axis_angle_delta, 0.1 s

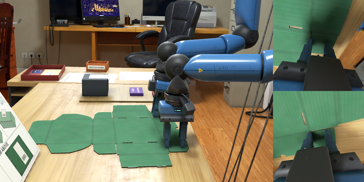R 394 -139 17, 14 0 -99, 2 -100 0, 34. L 373 142 15, 0 0 -100, -100 -2 0, 34. Base. Camera 542 1072 421, -6 -96 -26, -100 5 2

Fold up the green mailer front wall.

right position: -0.1 0.4 -0.6; rotation: 0.15 0.99 -0.01 0.3; gripper: 3.4
left position: 0.2 0.5 -0.5; rotation: 0.70 0.01 -0.72 0.5
base: 0.0 0.0 0.0
